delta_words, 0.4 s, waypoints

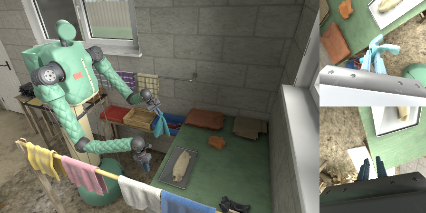R -146 1037 880, 19 97 -16, 89 -24 -38, 19. L -49 882 1291, 47 88 -6, -84 42 -35, 11. Base. Camera 1974, -3 53 85, 100 6 0

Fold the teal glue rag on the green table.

R right 0 tipaway 0 L right 1 down 1 away 1 tipaway 0 close 4 B500500500
